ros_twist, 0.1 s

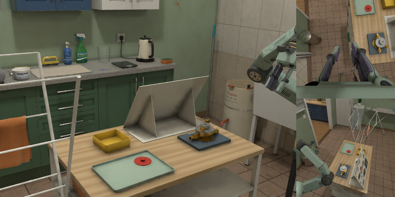R 582 -127 341, 47 -17 -87, -34 -94 0, 33. Base. Camera 1805 349 681, -70 -65 -31, -69 73 3

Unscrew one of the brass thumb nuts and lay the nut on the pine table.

twist: {linear: {x: 0.000, y: 0.000, z: 0.000}, angular: {x: 0.00, y: 0.00, z: 0.00}}
gripper: {position: 0.033}
cmd_vel: {linear: {x: 0.073, y: 0.115}, angular: {z: -0.26}}
